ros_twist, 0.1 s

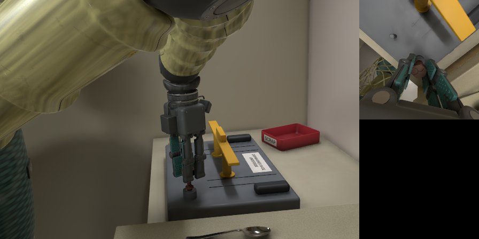R 527 -113 68, 0 0 -100, 24 -97 0, 27. Base. Camera 306 -788 380, 29 92 -27, 95 -32 -8

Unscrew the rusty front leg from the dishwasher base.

twist: {linear: {x: -0.006, y: -0.001, z: 0.002}, angular: {x: 0.00, y: 0.00, z: 1.47}}
gripper: {position: 0.017}
cmd_vel: {linear: {x: 0.000, y: 0.000}, angular: {z: 0.00}}
